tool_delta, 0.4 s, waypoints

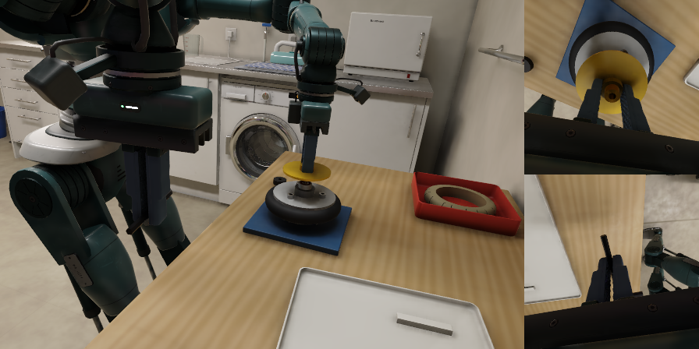R -100 178 322, -1 100 0, -98 -1 20, 6. L 101 242 652, -1 100 0, -6 0 -100, 25. Base. Camera 371, 2 38 92, 100 -6 0

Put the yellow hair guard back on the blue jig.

R500500500500500500494 L500500500502498500496 B500500500
